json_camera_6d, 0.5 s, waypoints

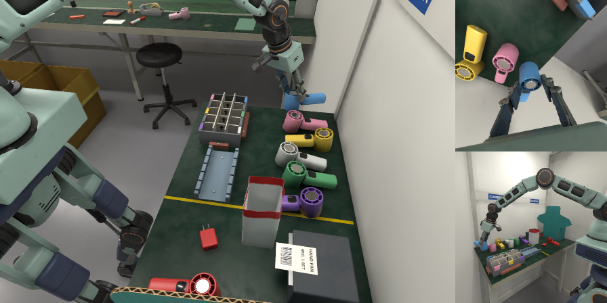R 214 -193 848, 39 52 76, -61 -47 64, 49. Base. Camera 1362, -1 -71 -71
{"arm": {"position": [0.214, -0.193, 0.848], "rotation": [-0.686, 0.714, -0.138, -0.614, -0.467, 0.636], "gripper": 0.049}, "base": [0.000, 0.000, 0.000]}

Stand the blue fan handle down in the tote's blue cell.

{"arm": {"position": [0.149, -0.223, 0.832], "rotation": [-0.058, 0.726, -0.685, -0.812, 0.365, 0.455], "gripper": 0.040}, "base": [0.000, 0.000, 0.000]}
